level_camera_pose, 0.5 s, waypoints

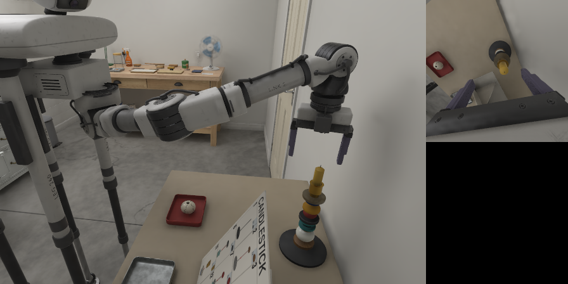R 253 298 537, 0 100 0, 93 0 -36, 101. Base. Camera 617, 0 44 90, 100 0 0
R563575384500600500593500464101 B500500500

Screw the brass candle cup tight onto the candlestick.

R549572389500600500600500496110
